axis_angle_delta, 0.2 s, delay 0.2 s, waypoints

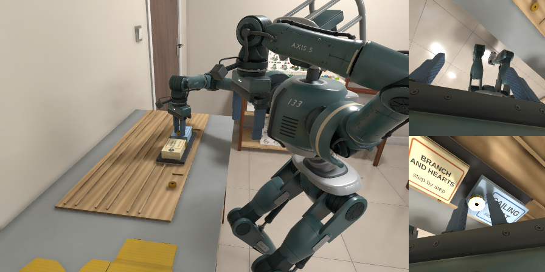R 429 -275 76, 0 1 -100, 38 -92 -1, 35. L 357 215 309, 0 0 -100, 0 -100 0, 110. Base. Camera 619 758 560, -25 -87 -43, -96 27 2

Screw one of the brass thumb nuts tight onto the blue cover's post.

right position: 0.0 0.0 -0.1; rotation: 0.00 0.00 -1.00 5.0; gripper: 0.0
base: 0.0 0.0 0.0
